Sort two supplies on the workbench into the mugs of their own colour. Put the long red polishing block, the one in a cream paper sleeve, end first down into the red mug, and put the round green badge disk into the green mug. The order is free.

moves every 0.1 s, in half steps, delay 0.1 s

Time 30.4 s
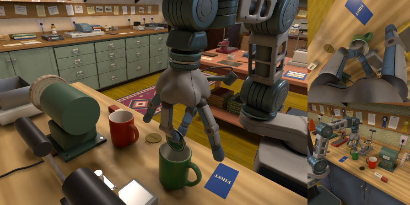C527 R513566342500600500431500427000t500491657i600500655m500509657r400500655e571502384

R500550500
R502538500
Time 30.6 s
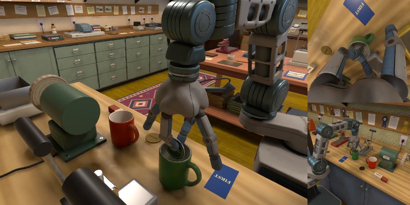C527 R513572342500600500431500427000t500491657i599500655m500509657r400500655e571503384

R502524500t500506497m500491495
R500512502t500502499m500497498
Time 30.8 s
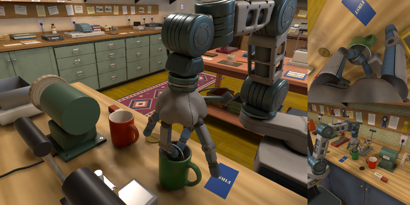C527 R513576341500600500431500427000t500491657i599500655m500509657r400500655e571503384

R500506500t500499500m500501500
R500502500t500497500m500503500
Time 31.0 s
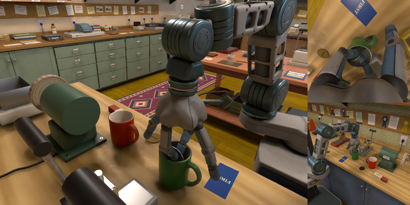C527 R514578342500600500431500427000t500491657i599500655m500510657r400500655e571503384

Rt500495500m500504500
hold
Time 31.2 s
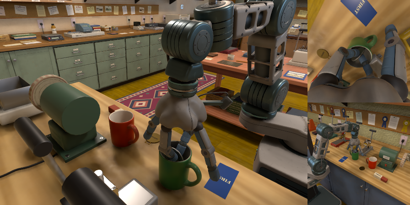C527 R514578342500600500431500427003t500490657i599500655m500511658r400500655e571503384

Rt500497500i508500495r492500495
Rt500498500i512500493r488500493
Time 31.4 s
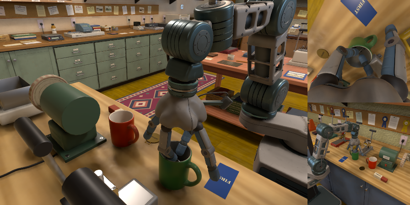C527 R513578342500600500431500427008t500487657i599500655m500514657r400500655e571503384

Rm500501500
hold
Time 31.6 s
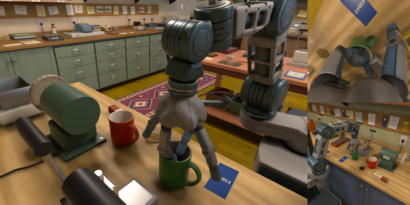C527 R513578342500600500431500427010t500486657i605500652m500514657r395500652e571503384

R500488502
R497466506
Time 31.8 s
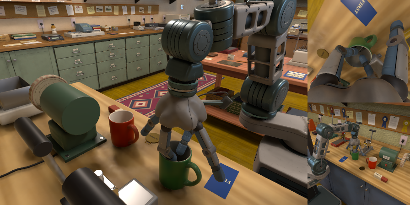C527 R513578342500600500431500427011t500485657i611500649m500515657r389500649e571503384

R489446521t500488500i507500495m500512500r494500495
R476436543500502500500t500482500i509500493m500518500r491500493
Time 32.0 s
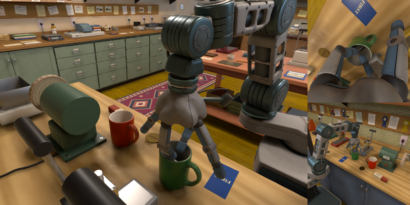C527 R513575342500600500431500427011t500485657i611500649m500515657r389500649e571503385

R461444568i509500493r490500492
R450468586500502500500i507500494m500510500r492500494
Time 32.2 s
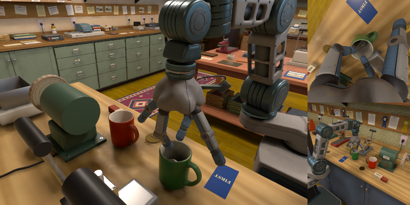C527 R511568346500600500431500428029t500475657i616500645m500524658r385500645e571502386

R445490596500502500500i505500495
R443502597500504500500r497500497
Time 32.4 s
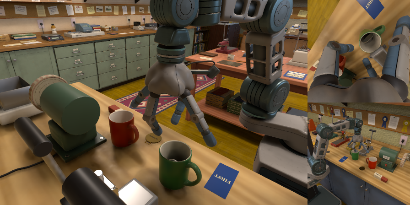C527 R506564355500600500431500428045t500468657i620500641m500532658r379500641e570502389

R445506596
R445506596502504500500
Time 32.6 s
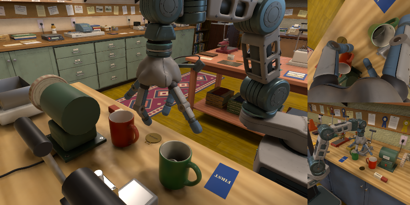C527 R500564365500600499430500429047t500467657i623500639m500533658r377500639e567504392

R445506598
R445506596500504500500
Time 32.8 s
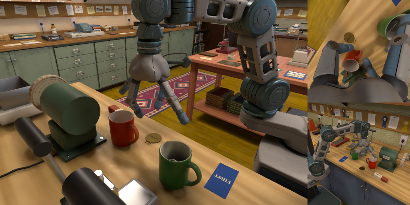C527 R495565375500600500429500430047t500467657i623500639m500533658r376500639e564505395

R445510596500504500500
R445514596500504502500e456520514
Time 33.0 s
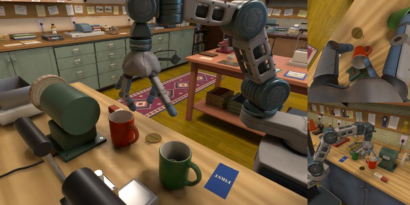C527 R489566385501600500428501430047t500467657i624500639m500533658r376500638e559508398

R446526590e458512497
R451544580503502504500
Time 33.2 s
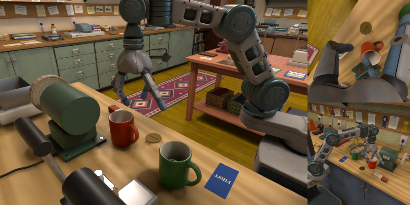C527 R483567396501600500427501431047t500467657i624500639m500533658r376500638e555510400

R461566566509502509500
R473584551513502512500
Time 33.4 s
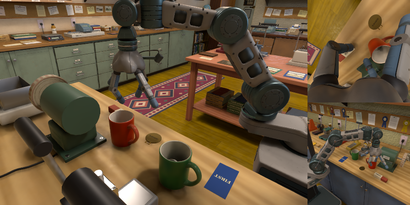C527 R478571404500600500427500432047t500467657i624500639m500533658r376500638e550512400

R484578532511502509500
R490560515507500507500
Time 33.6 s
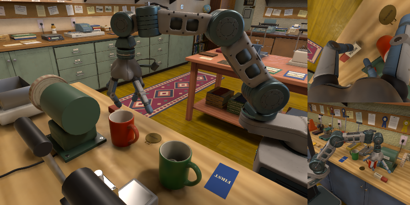C527 R475579410496600504426500432047t500467657i624500639m500533658r376500638e549513401

R497534506505500505500
R500512500
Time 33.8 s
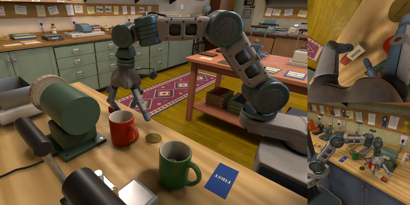C527 R474586413494600506426500432047t500467657i624500639m500533658r376500638e549513401

R500502500
hold
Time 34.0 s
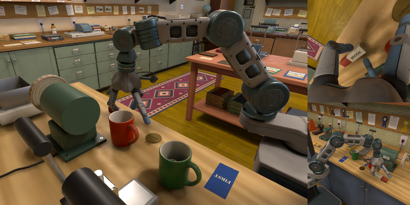C527 R474588413493599508426500433047t500467657i624500639m500533658r376500638e549513401

hold
R498508500m500498499
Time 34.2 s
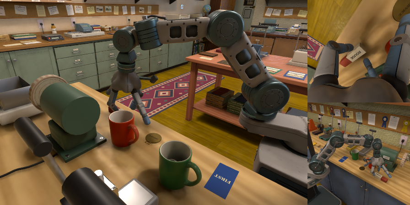C527 R473588413493599508426500433047t500467657i624500639m500533658r376500638e549513401

R496518499t500503499i499500501m500494498r501500501
R498528500t500499500i500500499m500499500r500500499
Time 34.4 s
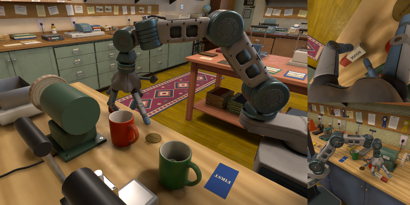C527 R473588413493599508426500433047t500467657i624500639m500533658r376500638e549513401

R500530500t500502499i499500501m500496499r501500501
R500526500t500502499i496500504m500497499r504500504
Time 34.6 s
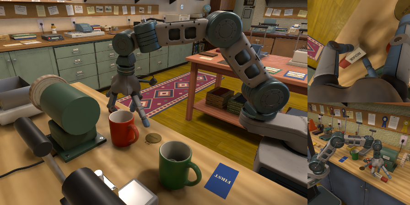C527 R473591413493599508426500433043t500468657i623500639m500530657r377500639e548514401

R498518500t500503501i501500499m500497501r499500499
R500510498t500509501m500493501
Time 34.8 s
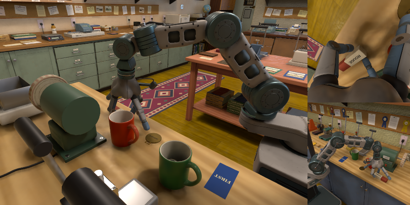C527 R473594413493599508426500433041t500469656i622500640m500529656r377500639e548514401

Rt500509501m500498501
R500500500t500505500m500496500r499500499
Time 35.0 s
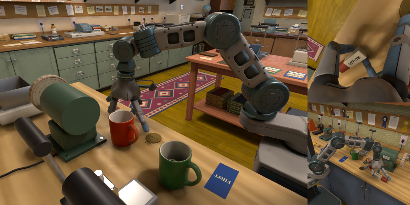C527 R473596413493599508426500433036t500472657i623500639m500527657r377500639e547515402

Rt500500499m500498499
Rt500501499i498500502m500493498r503500502
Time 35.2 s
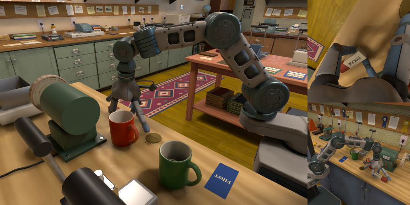C527 R473596413493599508426500433030t500477658i624500638m500526658r376500638e547515402

R500500500t500502499i495500504m500494498r505500505
Rt500503499i494500505r507500506
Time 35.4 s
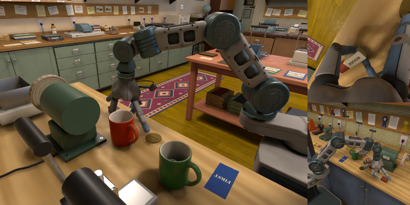C527 R473596413493599508426500433030t500476657i624500639m500524657r377500639e547515402

Rt500504499i494500505r507500505
Ri493500505r506500504
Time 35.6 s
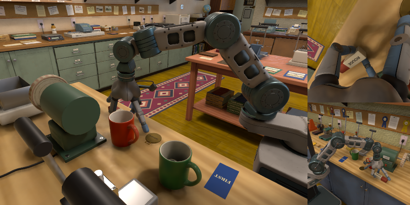C527 R473596413493599508426500433029t500476657i620500642m500523657r380500642e547515402

R500492500t500503499i493500505r506500504
R500480500r505500504
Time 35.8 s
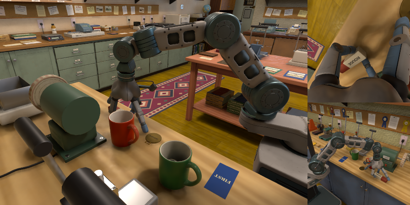C527 R473596413493599508426500433028t500476657i616500645m500524657r385500645e547515402

R500456500498500500500i495500503
R502430500494498501500
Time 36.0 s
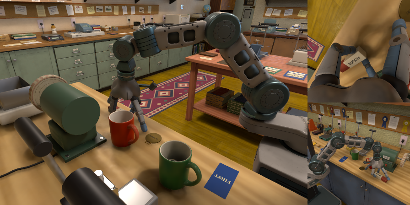C527 R473594413493599508426500433028t500476657i612500647m500524657r388500647e548514401

R502410500493498505500
R502400500493500509500
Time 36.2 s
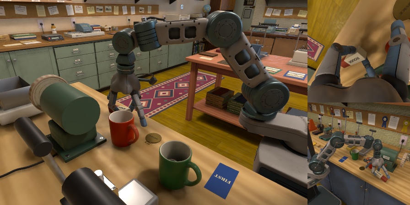C527 R473587412493600506427499432028t500476657i610500649m500524657r389500649e549513402

R502400498496498514500
R504400499500496518500
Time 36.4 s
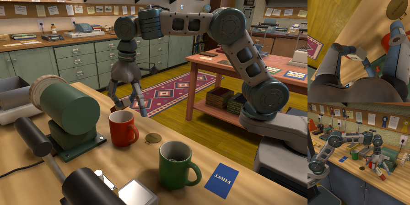C527 R473577412489599504427495432028t500476657i609500649m500524657r390500649e552511403

R505400495505494521500
R504400486507490521500
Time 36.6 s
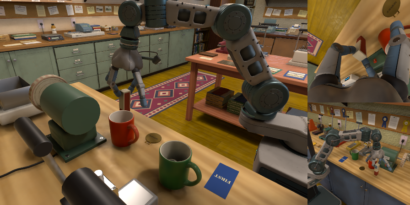C527 R473567412483599503428490431028t500476657i609500649m500524657r390500649e556508403

R506410471510488519500
R510424451510488515500
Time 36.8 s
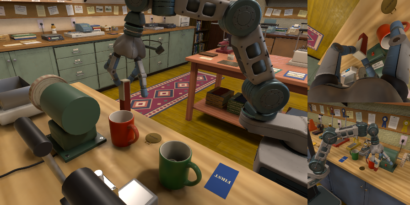C527 R473556411475597505431486428028t500476657i609500649m500524657r390500649e560505400

R515446427511488509500
R516472409511488506500
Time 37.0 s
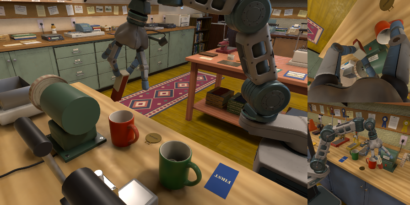C527 R474548407469595507436485425028t500476657i609500649m500524657r390500649e563503395

R516492409512490504500
R517500417512492502500
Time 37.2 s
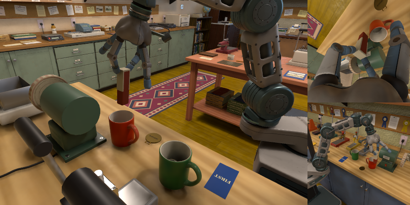C527 R475544397466594509439486422028t500476657i609500649m500524657r390500649e565501387

R515504433508496501500
R510506453506498503500
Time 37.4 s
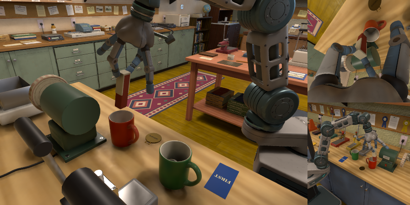C527 R477543389465593511442488419028t500476657i609500649m500524657r390500649e566501379

R507504479
R503502492
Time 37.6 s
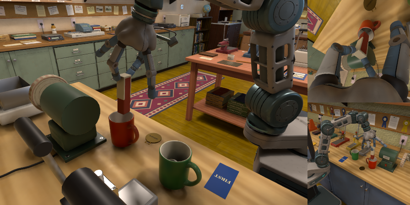C527 R478544383464592513443489419028t500476657i609500649m500524657r390500649e568500376

hold
R500500500500498500500
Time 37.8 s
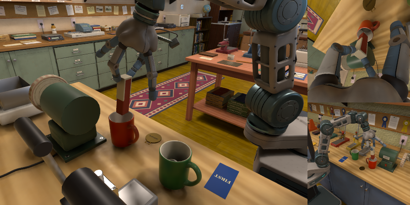C527 R478544382464592513443489419028t500476657i609500649m500524657r390500649e568500375

hold
hold
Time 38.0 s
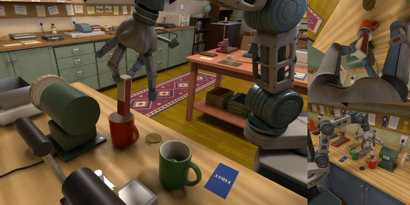C527 R478544382464592513443490418028t500476657i609500649m500524657r390500649e568500375

R500512502t500504498m500493497
R498530504t500506497i496500503m500490496r503500502
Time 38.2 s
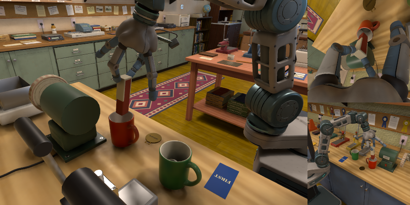C527 R478544382464592513444490418028t500476657i609500649m500524657r390500649e568500375

R497550506i495500503r505500503
R496564499t500506498i494500504m500490496r505500503
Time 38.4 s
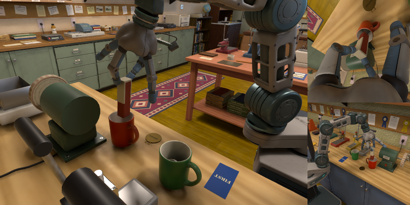C527 R478547383464592514443490418028t500477657i608500650m500524657r390500649e569500378

R497568496i493500504r505500503
R496566498i494500503r505500503
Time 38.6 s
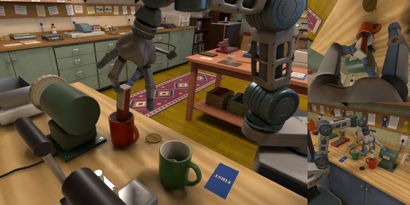C527 R477554383464592514443490418027t500477657i605500652m500523657r394500651e571499380

R498558500i495500502
R500546500
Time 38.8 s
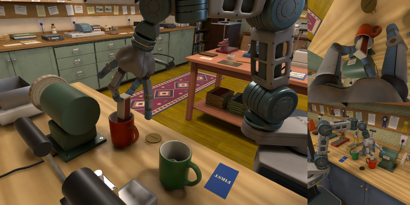C527 R477561382464592514443490418027t500477657i601500654m500523657r396500653e571499382

R500530500
R500518498t500505498m500492497
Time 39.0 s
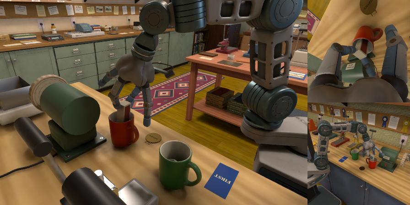C527 R477566383464592514443490418027t500477657i598500655m500523657r398500654e571500382

R500510500t500502499m500497499
Rt500499500i501500500m500501500
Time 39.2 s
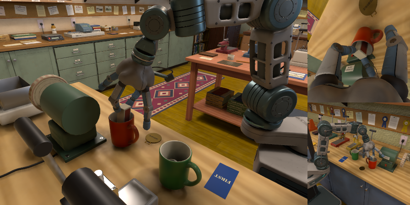C527 R476568382464592513444490418027t500477657i598500655m500523657r398500654e570500382

Rt500496500m500503500
Rt500494500m500505500
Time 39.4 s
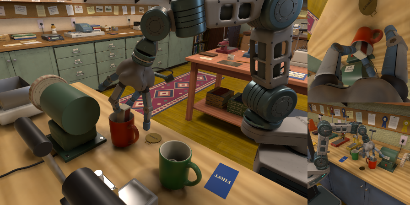C527 R476569382463592513444489418029t500476657i598500655m500524657r398500654e570500383

Rt500492500i512500493m500508499r489500493
Ri515500491m500506500r487500491
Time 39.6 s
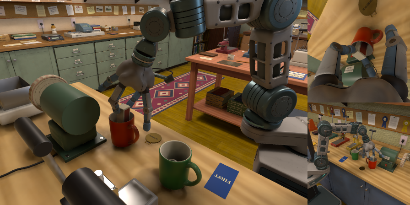C527 R476569382464592513444490418034t500473657i599500655m500527657r398500654e570500383

Ri517500489r486500491
Ri513500491r487500490
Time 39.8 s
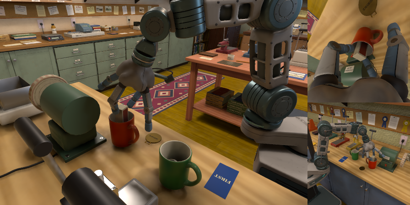C527 R477569382464592513444490418044t500468657i607500651m500532657r391500650e570500383

Rt500498500i510500492m500502500r490500492
R504494501t500497500i508500494m500503500
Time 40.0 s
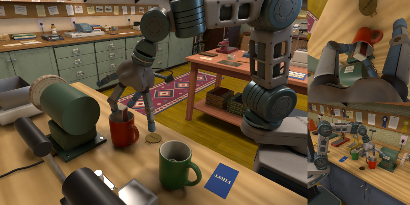C527 R477569382464592513444490418046t500467657i616500645m500532657r383500644e570500383

R506486499r496500497
R513468496
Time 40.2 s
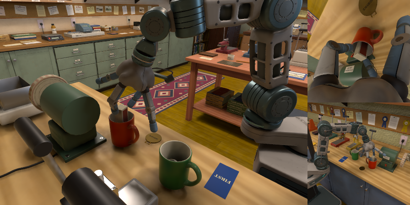C527 R477569382464592513444490418049t500466657i621500641m500534657r378500640e571499383

R519450492i501500499
R529438496
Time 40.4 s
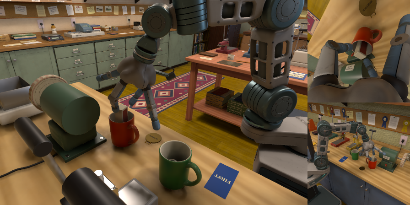C527 R478566382464592513444489418051t500464657i624500639m500535657r377500639e572499383

R534434504
R540440519
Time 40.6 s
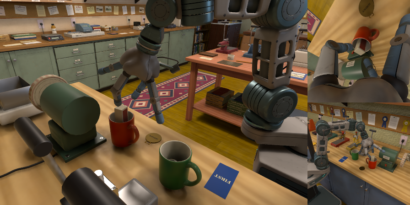C527 R481559381463592513444489418052t500464657i624500638m500535657r376500639e575498382

R542450532
R540462535
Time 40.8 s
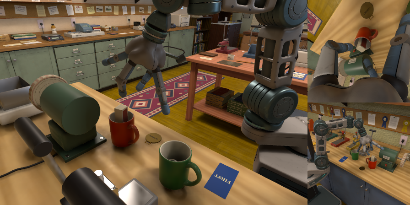C527 R485553383463592513444489418052t500464657i624500638m500535657r376500639e578498383

R532474532
R520486521
